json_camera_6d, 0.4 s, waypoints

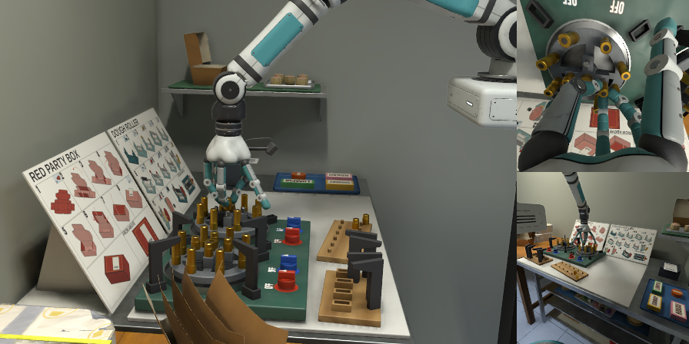R -70 60 1403, -3 97 24, -79 13 -60, 12, tips 0 -14 147, 100 -32 140, 8 12 148, -8 11 146, -90 -29 145. Base. Camera 525, 2 -97 -24
{"arm": {"position": [-0.070, 0.060, 1.403], "rotation": [0.615, 0.201, -0.762, -0.788, 0.125, -0.603], "gripper": 0.012, "thumb": [0.000, -0.014, 0.147], "index": [0.100, -0.032, 0.140], "middle": [0.008, 0.012, 0.148], "ring": [-0.008, 0.011, 0.146], "little": [-0.090, -0.029, 0.145]}, "base": [0.000, 0.000, 0.000]}

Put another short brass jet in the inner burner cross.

{"arm": {"position": [-0.069, 0.064, 1.404], "rotation": [0.615, 0.201, -0.762, -0.788, 0.125, -0.603], "gripper": 0.000, "thumb": [0.000, -0.003, 0.142], "index": [0.100, -0.032, 0.139], "middle": [0.002, 0.002, 0.142], "ring": [-0.003, 0.004, 0.142], "little": [-0.090, -0.030, 0.145]}, "base": [0.000, 0.000, 0.000]}
